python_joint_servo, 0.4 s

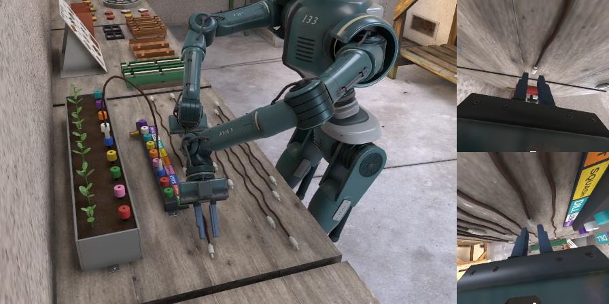R joints 87 -5 -122 68 91 -104 -10, 441 -95 38, -9 -70 -70, 99 -13 1, 19. L joints 87 40 -119 85 57 -91 -42, 509 394 40, 8 70 -71, -99 12 0, 19. Torso joints 417. Base. Camera 729 1196 744, -27 -82 -51, -95 31 0
right.servo_j([1.518, -0.080, -2.134, 1.189, 1.594, -1.810, -0.174])
right.gripper.move(0.019)
left.servo_j([1.525, 0.704, -2.079, 1.486, 0.996, -1.585, -0.741])
left.gripper.move(0.019)
torso.move(0.417)
base.move(0.000, 0.000, 0.000)

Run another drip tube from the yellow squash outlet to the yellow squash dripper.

right.servo_j([1.481, -0.053, -2.155, 1.199, 1.565, -1.776, -0.170])
left.servo_j([1.480, 0.711, -2.096, 1.448, 0.953, -1.527, -0.747])
